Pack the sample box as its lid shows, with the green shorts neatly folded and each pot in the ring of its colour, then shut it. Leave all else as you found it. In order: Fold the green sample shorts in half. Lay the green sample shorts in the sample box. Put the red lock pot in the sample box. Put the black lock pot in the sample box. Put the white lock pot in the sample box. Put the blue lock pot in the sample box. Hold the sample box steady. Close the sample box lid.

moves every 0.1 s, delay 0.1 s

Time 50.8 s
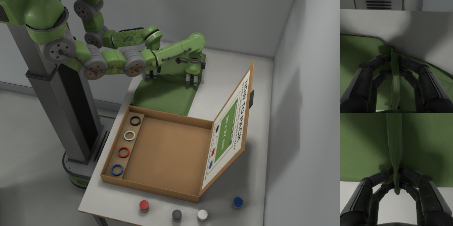C553 R529795525499600500524500597004t519491646i518511646m482512645r482491646e461727489 L481795537500600500524500597004t518505646i518486646m482489646r482510645e412755563

R498470499e499474500 L498471499e500475500
R498470499e500475500 L498471499e501476500
R499474499e501476500 L499474499e501477500
R500476499e501477500 L500476500e501477500
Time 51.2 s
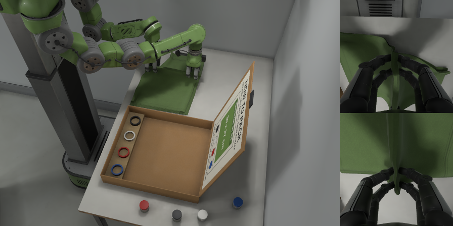C553 R529782525500600500524500597004t519491646i518511646m482512645r482491646e460716489 L480782537500600500524500597004t518505646i518486646m482489646r482510645e412744563

R500478499e501477500 L499478500e500478500
R499478499e500477500 L499478499e500478500
R498477499e500478500 L498477499e500478500
R498478499e500478500 L498478499e500479500
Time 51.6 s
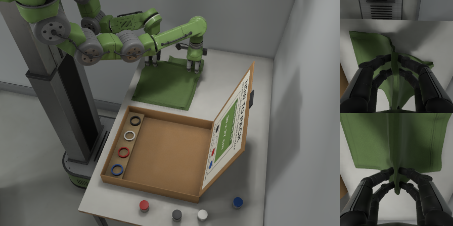C553 R529774525500600500524500597004t519491646i518511646m482512645r482491646e460706489 L481774537500600500524500597004t518505646i518486646m482489646r482510645e412734563

R499478500e501478501 L499478499e500479500
R499478500e501478501 L499478499e500478500
R499481499e501478500 L499481500e499479500
R499487499e501482500 L499487500e498483500
